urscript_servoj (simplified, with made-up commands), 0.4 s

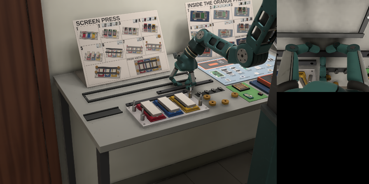R joints -19 13 79 35 -72 117, 451 188 857, 0 0 -100, -23 -97 0, 23, tips 0 -19 135, 16 9 135, -20 12 136. Torso joints 802. Base. Camera -949 647 1596, 87 -16 -46, -17 -98 1
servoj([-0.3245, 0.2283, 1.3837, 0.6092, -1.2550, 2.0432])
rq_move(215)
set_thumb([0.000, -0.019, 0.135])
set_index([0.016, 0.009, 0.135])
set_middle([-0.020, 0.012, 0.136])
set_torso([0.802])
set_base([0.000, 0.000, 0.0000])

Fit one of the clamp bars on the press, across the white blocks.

servoj([-0.3462, 0.2013, 1.5375, 0.5784, -1.3440, 2.1429])
rq_move(247)
set_thumb([0.000, -0.011, 0.130])
set_index([0.002, 0.002, 0.125])
set_middle([-0.003, 0.002, 0.124])
set_base([0.000, 0.000, -0.0002])
